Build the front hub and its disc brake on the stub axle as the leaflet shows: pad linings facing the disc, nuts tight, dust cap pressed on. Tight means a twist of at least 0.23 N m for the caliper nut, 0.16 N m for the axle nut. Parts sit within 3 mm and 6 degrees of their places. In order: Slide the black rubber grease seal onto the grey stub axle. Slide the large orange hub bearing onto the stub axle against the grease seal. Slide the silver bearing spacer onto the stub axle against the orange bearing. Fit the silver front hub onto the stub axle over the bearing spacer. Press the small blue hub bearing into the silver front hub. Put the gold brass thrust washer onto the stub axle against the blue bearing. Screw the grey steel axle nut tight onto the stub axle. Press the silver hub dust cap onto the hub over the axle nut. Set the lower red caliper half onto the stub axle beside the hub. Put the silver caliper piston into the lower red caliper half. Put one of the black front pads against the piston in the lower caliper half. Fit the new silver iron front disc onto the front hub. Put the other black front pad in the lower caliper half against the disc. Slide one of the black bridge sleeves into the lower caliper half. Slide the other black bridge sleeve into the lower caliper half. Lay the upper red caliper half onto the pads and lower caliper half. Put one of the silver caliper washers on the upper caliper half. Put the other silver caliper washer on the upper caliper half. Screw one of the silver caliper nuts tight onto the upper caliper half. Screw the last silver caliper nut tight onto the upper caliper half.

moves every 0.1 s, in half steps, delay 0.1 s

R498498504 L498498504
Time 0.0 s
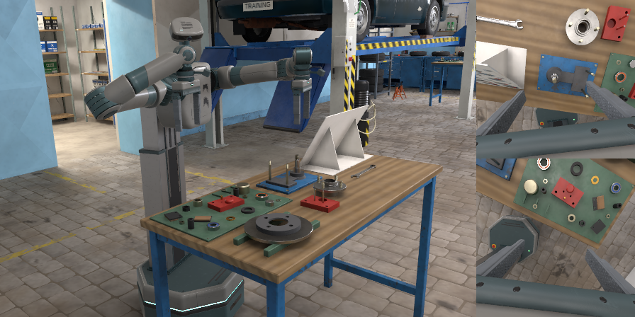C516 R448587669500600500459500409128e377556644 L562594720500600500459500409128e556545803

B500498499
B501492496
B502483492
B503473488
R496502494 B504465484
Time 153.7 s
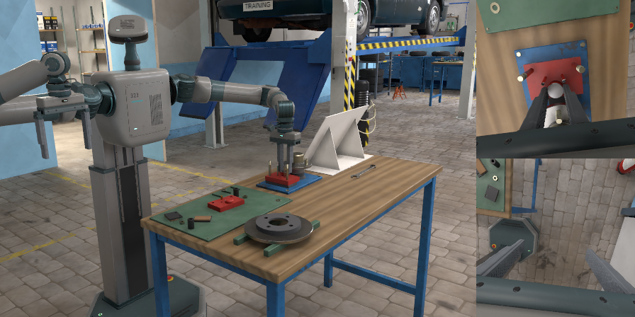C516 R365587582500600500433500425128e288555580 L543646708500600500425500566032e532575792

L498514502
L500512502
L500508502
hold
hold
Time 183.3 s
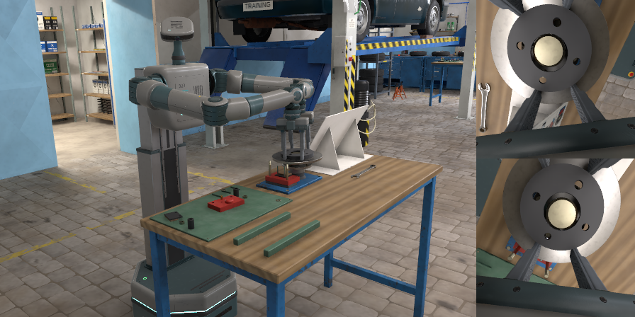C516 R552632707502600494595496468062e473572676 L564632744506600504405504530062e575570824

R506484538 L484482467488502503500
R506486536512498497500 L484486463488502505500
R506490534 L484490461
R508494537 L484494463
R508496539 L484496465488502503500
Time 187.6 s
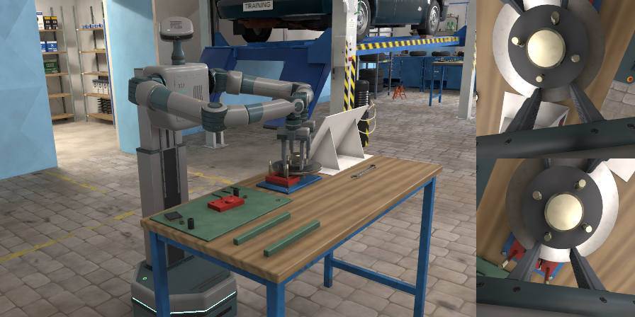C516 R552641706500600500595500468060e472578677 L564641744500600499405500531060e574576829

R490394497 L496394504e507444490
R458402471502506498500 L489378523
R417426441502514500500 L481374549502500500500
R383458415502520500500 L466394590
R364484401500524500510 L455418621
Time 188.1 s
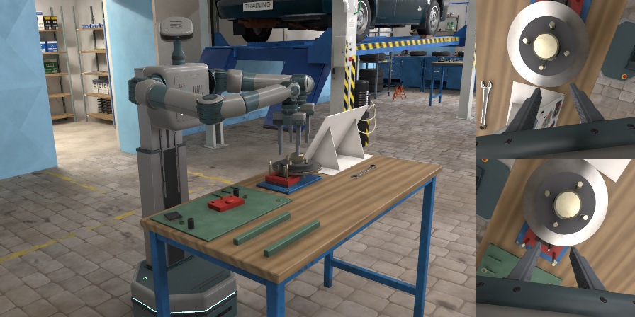C516 R545625702500600500594500465060e469570671 L563621748500600499405501531060e575566831

R356504397500526500500e370514394 L449448641
R354516397500526502500e362514401 L449466645
R354522397502526502500 L454482629
R354526395502526502500 L459492612
R352528395502526502500 L467506586
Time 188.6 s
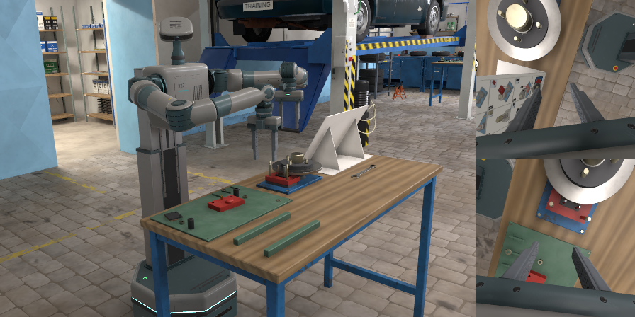C516 R518626682501600500586499450070e443572650 L554611774501600499405501531060e573561853

R352528395502524502500 L476514563
R354526395500524502500 L484512539
R356526397500524502500
R356526397500526502500
R356526397500526502500
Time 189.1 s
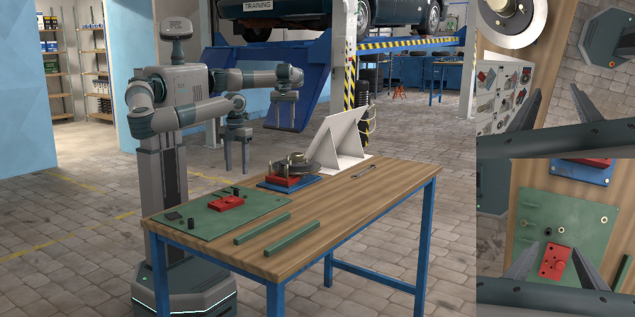C516 R490631661501600500577499436070e412575638 L550613784500600500405500531060e570561865

R356526395500526502500
R356524397500526502500
R356524397500526500500e349488507
R358524399500524500500e355482513
R366526404500524500500
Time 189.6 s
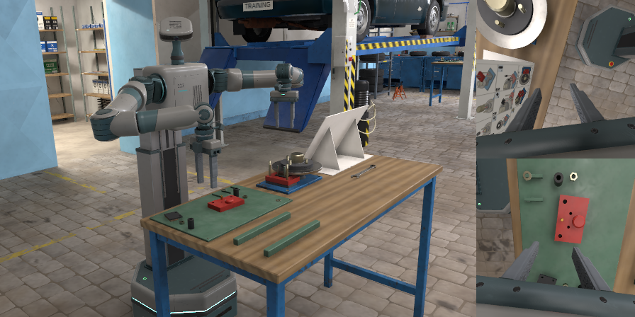C516 R460637638501600501563500422070e374574637 L550613784500600500405500531060e570561865

R375528410500522500500
R392530423500520502500
R410530436498516502500
R431530452498512500500
R450528465498510500500 L500500502
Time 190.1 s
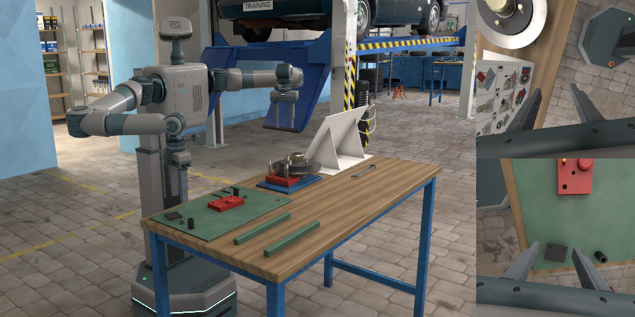C516 R440643624500600501553501415070e358572640 L550613784500600500405500531060e570561865

R469520480
hold
hold
hold
hold
R500498502
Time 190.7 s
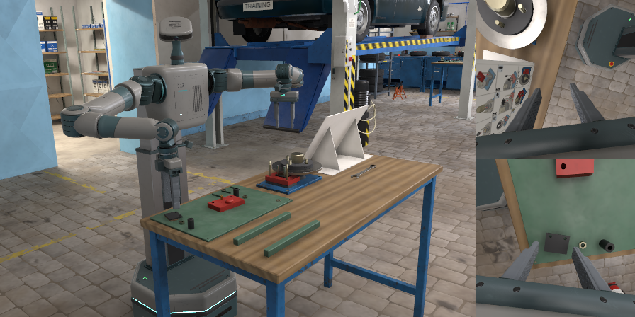C516 R435646620500600500550500413070e353572642 L550613784500600500405500531060e570562865

hold
R500500500
L500500504
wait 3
R500520500
R500542498500502500500
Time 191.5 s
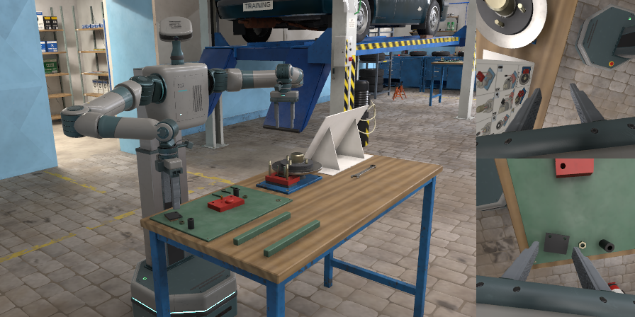C516 R435646620500600500550500413070e353573642 L550614784500600500405500531060e570562865

R500554498
R500550500
R500538502
R500526502
R500514502
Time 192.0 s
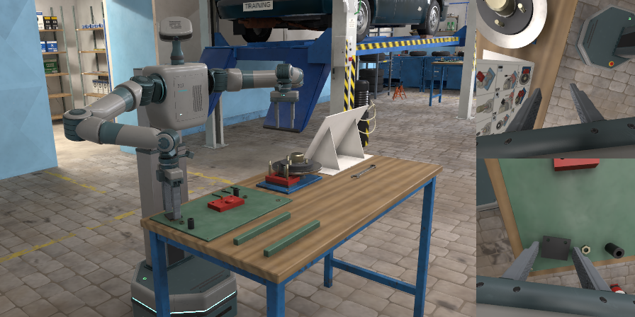C516 R436656620500600500549500413070e354576642 L550614784500600500405500531060e570562866

hold
hold
R498500502500500500478
hold
hold
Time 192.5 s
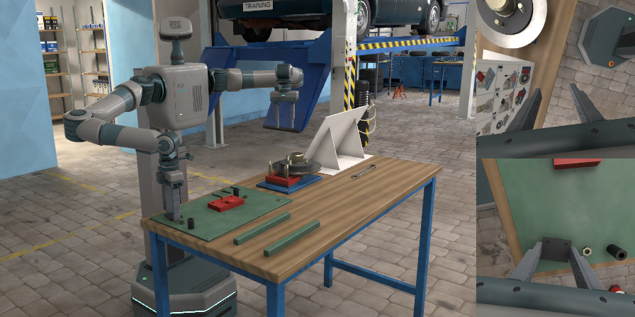C516 R436657620500600500549500413057e354576642 L550614784500600500405500531060e570562866

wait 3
R500478502
R500454504500498500500
R509422509500488500500
R521404519500474500500
R550408541500448500500e537478484
R578426565500424500500e567488478
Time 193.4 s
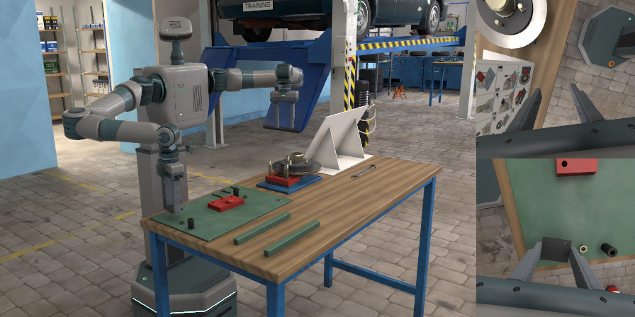C516 R437646621500600500556500417057e355573641 L550614784500600500405500531060e570562865

R599448584500406502500e594496474
R611460593500396500500
R614468595500394500500
R616472597500392500500
R616472597500394500500
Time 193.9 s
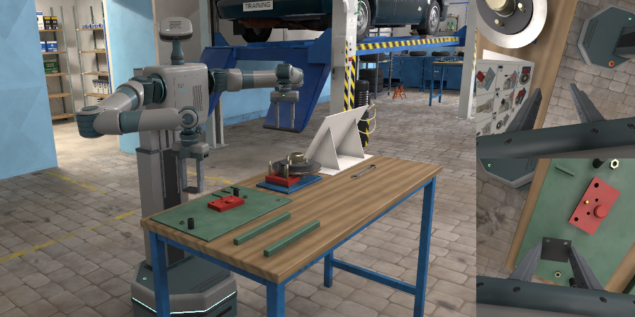C516 R455637635500600500592500461057e370573637 L551614784500600500405500531060e570562865

R616474597500394498500
R616474597500394498500
R616476597500394498500
R616476597500392498500
R614474597500392498500e645488521
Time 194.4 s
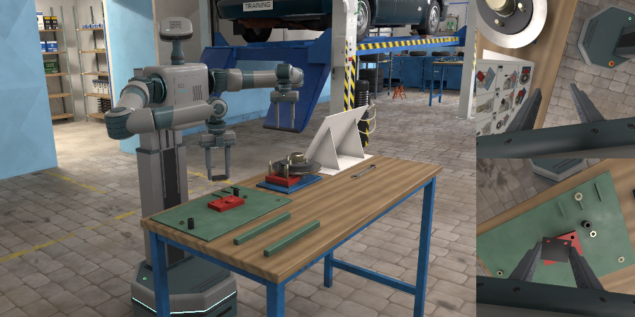C516 R478633654500600500595500532057e395574636 L551614784500600500405500531060e570562865

R614474597500392500500e643484527
R614474595500394500500e642484535
R616474595500394498500e642482543
R616474595500394498500
R616474597500392498500
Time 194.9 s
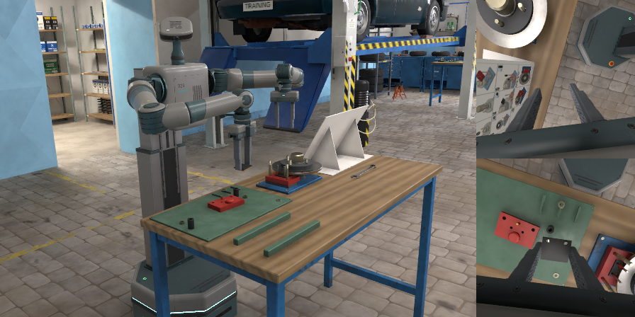C516 R504628674499600500542500591057e429571643 L551614784500600500405500531060e570562866

R614474597500392498500
R614478597500392498500
R612482595500394498500
R613492593500396498500
R607506589500398498500
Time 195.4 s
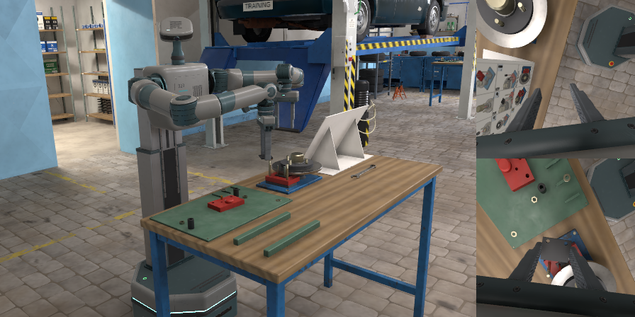C516 R525624692499600500477500597057e449567654 L551614785500600500405500531060e570562866

R588530573500412498500
R563550554500428498500
R534560530500454498500
R513558513
R502540502
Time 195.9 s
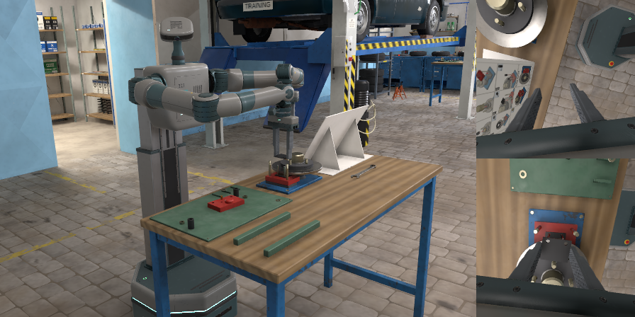C516 R542631706499600500427500568057e466570668 L551614785500600500405500531060e570562865

hold
hold
hold
hold
hold
